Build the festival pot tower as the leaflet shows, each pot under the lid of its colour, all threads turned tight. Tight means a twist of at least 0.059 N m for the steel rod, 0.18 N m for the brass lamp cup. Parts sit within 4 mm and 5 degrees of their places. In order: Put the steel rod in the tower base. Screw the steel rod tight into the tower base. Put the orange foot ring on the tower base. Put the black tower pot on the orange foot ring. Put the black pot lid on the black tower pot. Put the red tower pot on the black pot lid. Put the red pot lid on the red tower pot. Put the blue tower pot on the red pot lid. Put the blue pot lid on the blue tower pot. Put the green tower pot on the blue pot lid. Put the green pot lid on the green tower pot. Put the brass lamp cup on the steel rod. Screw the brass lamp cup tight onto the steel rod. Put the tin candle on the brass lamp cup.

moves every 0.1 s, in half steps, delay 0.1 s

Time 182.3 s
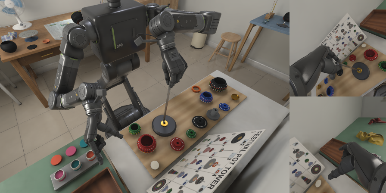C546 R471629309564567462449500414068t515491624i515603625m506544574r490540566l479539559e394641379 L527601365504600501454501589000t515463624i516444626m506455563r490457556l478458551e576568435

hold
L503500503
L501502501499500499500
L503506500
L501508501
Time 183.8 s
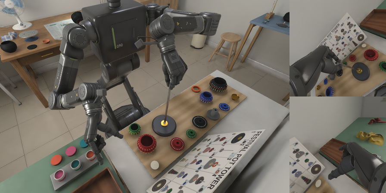C546 R471629309564567462449500414068t515491624i515603625m506544574r490540566l479539559e394641379 L528603364504600500454502589000t515463624i516444625m506455563r490457556l478458551e576570435

L500484506
L499484504500500497500
hold
hold
hold
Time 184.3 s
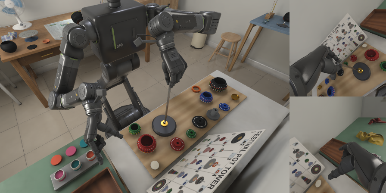C546 R471629309564567462449500414068t515491624i515603625m506544574r490540566l479539559e394641379 L527601365506600500454503589000t515463624i516444626m506455563r490457556l478458551e575568435

L502498504
L503500503
L503504503501500501500
L501506501
L500508503
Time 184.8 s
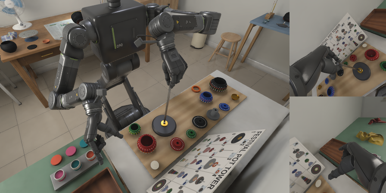C546 R471629309564567462449500414068t515491624i515603625m506544574r490540566l479539559e394641379 L528602365506600501454502589000t515463624i516444626m506455563r490457556l478458551e575569435

L500508503
L500510503
L502496504
hold
hold
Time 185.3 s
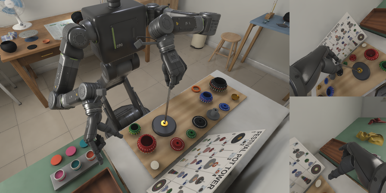C546 R471629310564567462449500414068t515491624i515603625m506544574r490540566l479539559e394641379 L528603365505600501454502589000t515463624i516444626m506455563r490457556l478458551e576570435

L501498501
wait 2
L502490504
L503484503
L503484503
hold
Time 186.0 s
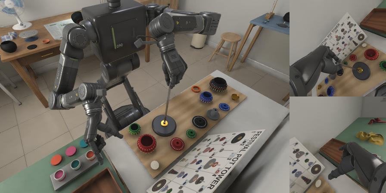C546 R471629309564567462449500414068t515491624i515603625m506544574r490540566l479539559e394641379 L528602365505600501454502589000t515463624i516444625m506455563r490457556l478458551e575569435

hold
hold
L501498501
L501502499
L501506499
